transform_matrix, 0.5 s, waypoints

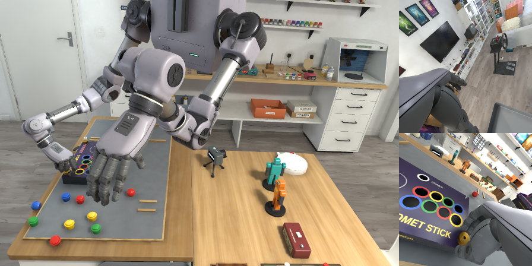R 368 -365 952, 1 0 -100, -39 92 0, 30, tips 15 24 124, 22 69 126, 5 69 125, -11 40 66, -27 38 59. L 590 256 1362, 0 0 -100, -100 0 0, 96, tips 15 12 123, 26 -105 124, 5 -106 125, -16 -106 122, -40 -102 103. Base. Camera 882 625 1723, -73 -48 -48, -58 81 7
right matrix: -0.922 -0.387 0.008 0.368 -0.387 0.922 0.002 -0.365 -0.008 -0.001 -1.000 0.952; gripper: 0.030; thumb: 0.015 0.024 0.124; index: 0.022 0.069 0.126; middle: 0.005 0.069 0.125; ring: -0.011 0.040 0.066; little: -0.027 0.038 0.059
left matrix: 0.000 -1.000 0.001 0.590 -1.000 0.000 0.001 0.256 -0.001 -0.001 -1.000 1.362; gripper: 0.096; thumb: 0.015 0.012 0.123; index: 0.026 -0.105 0.124; middle: 0.005 -0.106 0.125; ring: -0.016 -0.106 0.122; little: -0.040 -0.102 0.103
base: 0.000 0.000 0.000

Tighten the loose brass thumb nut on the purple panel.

right matrix: -0.646 -0.764 -0.003 0.368 -0.764 0.646 0.001 -0.365 0.001 0.003 -1.000 0.953; thumb: 0.015 0.025 0.124
left matrix: 0.000 -1.000 0.000 0.589 -1.000 0.000 0.000 0.256 0.000 0.000 -1.000 1.362
